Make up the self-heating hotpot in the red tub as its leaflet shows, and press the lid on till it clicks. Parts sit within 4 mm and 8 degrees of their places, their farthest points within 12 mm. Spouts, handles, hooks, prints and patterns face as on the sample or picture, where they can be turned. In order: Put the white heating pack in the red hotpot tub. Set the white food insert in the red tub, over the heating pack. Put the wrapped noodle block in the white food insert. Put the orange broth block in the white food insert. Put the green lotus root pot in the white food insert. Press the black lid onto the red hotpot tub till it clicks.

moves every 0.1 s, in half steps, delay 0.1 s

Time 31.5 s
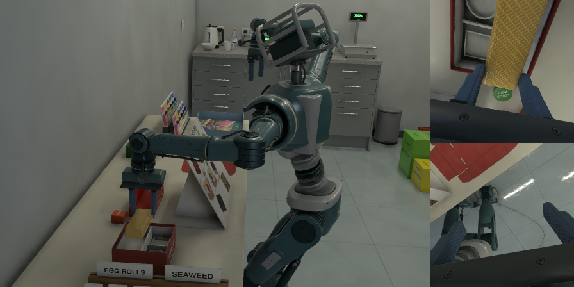C517 R553594787501600501541499591110e626553798 L460659587501600501400501509049e532601566

hold
L501500499
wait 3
L493500501507498499500
L486502502516498499500
L479510503518498500500
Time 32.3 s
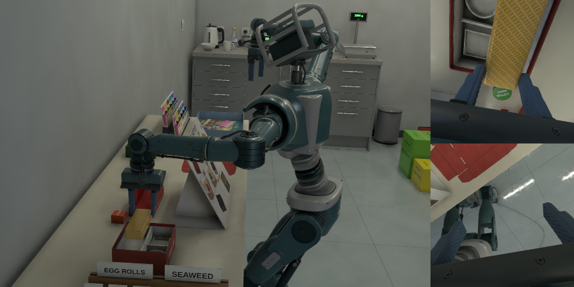C517 R553594787501600501541499591110e626553798 L459659587501600504400501508049e532601566

L479516503518498500500
L487524503513498499500
L496532501
L499538501
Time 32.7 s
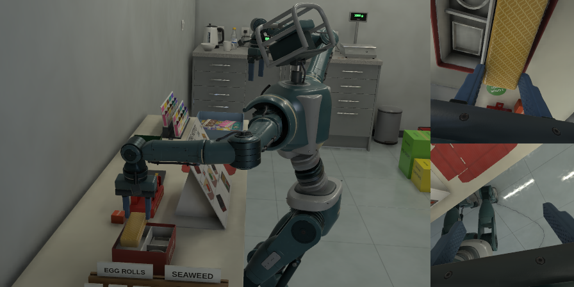C517 R553594787501600501541499591110e626553798 L455663588501599516400500506049e529602567

L500540500
L500534500
L501524499
L501514499
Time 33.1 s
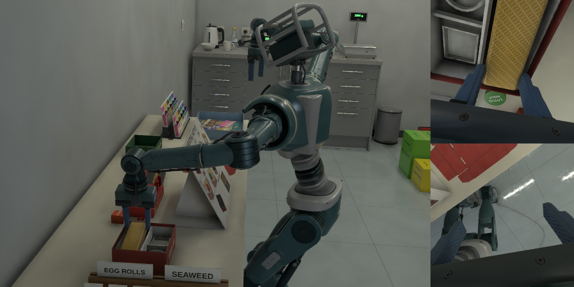C517 R553594787501600501541499591110e626553798 L455671588501599515400500506049e528602567

L500504500
hold
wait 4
L497500500
hold
